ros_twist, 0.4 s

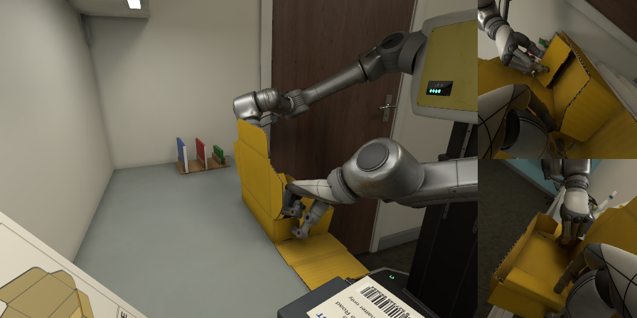R 634 -144 56, 1 4 -100, 18 98 4, 15, tips 15 30 133, 17 76 135, 7 47 74, -11 45 66. L 653 57 27, 43 -7 -90, -13 98 -14, 0, tips 19 -45 122, 20 -58 124, 7 -49 68, -11 -47 60. Base. Camera 892 441 343, -30 -90 -32, -95 32 -2

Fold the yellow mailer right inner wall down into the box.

right_twist: {linear: {x: 0.001, y: 0.005, z: -0.019}, angular: {x: 0.30, y: -0.06, z: 0.00}}
right_gripper: {position: 0.000}
right_thumb: {thumb_x: 0.001, thumb_y: 0.011, thumb_z: -0.002}
right_index: {index_x: 0.000, index_y: -0.009, index_z: -0.003}
right_middle: {middle_x: 0.000, middle_y: 0.000, middle_z: 0.000}
right_ring: {ring_x: 0.000, ring_y: 0.001, ring_z: 0.003}
left_twist: {linear: {x: 0.000, y: 0.000, z: 0.000}, angular: {x: 0.00, y: 0.00, z: 0.00}}
left_gripper: {position: 0.000}
left_thumb: {thumb_x: 0.000, thumb_y: 0.000, thumb_z: 0.000}
left_index: {index_x: 0.000, index_y: 0.000, index_z: 0.000}
left_middle: {middle_x: 0.000, middle_y: 0.000, middle_z: 0.000}
left_ring: {ring_x: 0.000, ring_y: 0.000, ring_z: 0.000}
cmd_vel: {linear: {x: 0.000, y: 0.000}, angular: {z: 0.000}}
